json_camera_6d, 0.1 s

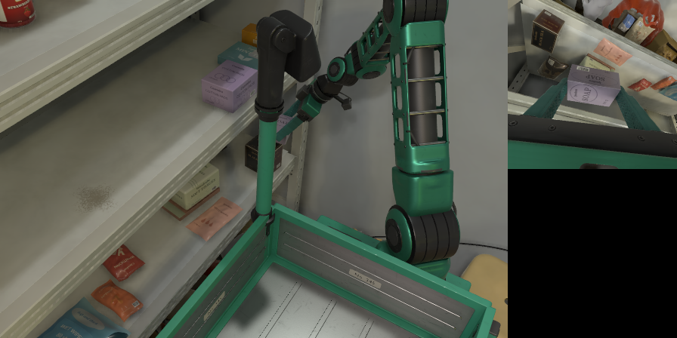R 88 -130 1559, -56 48 68, -27 66 -70, 91. Camera 1343, 2 -73 -68
{"arm": {"position": [0.088, -0.130, 1.559], "rotation": [0.783, 0.573, 0.242, -0.271, 0.664, -0.697], "gripper": 0.091}}

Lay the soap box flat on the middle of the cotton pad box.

{"arm": {"position": [0.094, -0.161, 1.514], "rotation": [0.785, 0.583, 0.211, -0.305, 0.658, -0.688], "gripper": 0.086}}
